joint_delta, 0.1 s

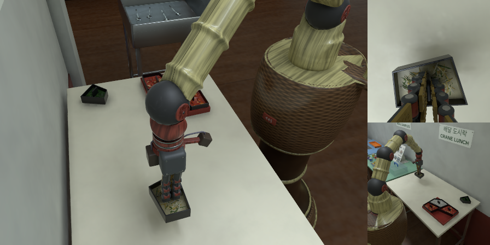R joints -8 38 22 68 0 50 29, 737 101 124, 1 0 -100, -36 -93 0, 5. Torso joints 301. Base. Camera 983 460 745, -47 -58 -67, -78 62 0

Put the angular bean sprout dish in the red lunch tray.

R532441525564500478393495 B500500500
